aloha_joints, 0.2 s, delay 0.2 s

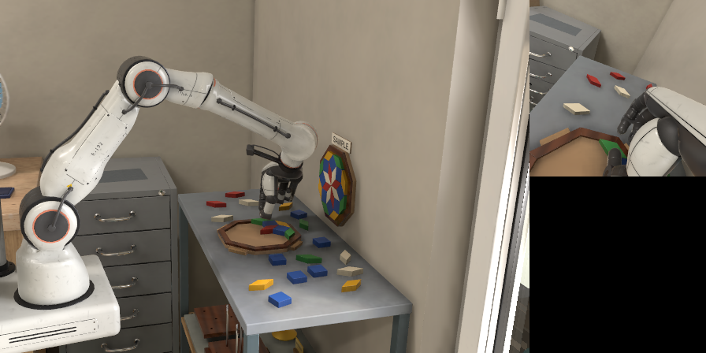R joints 1 30 87 21 80 -109, 629 142 35, -20 8 -98, 34 94 1, 16, tips 24 40 155, 24 93 157, 9 62 103, -14 57 90, -31 57 80. Torso joints 413. Base. Camera -21 -1311 618, 39 87 -28, 92 -40 3
[0.020, 0.523, 1.527, 0.360, 1.389, -1.905, 0.12, 0.024, 0.040, 0.155, 0.024, 0.093, 0.157, 0.009, 0.062, 0.103, -0.014, 0.057, 0.090, -0.031, 0.057, 0.080, 0.413, 0.000, 0.000, 0.000]

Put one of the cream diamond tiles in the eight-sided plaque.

[-0.132, 0.439, 1.653, 0.557, 1.006, -1.503, 0.12, 0.024, 0.041, 0.155, 0.024, 0.093, 0.157, 0.009, 0.062, 0.104, -0.014, 0.057, 0.093, -0.031, 0.057, 0.082, 0.413, 0.000, 0.000, 0.000]
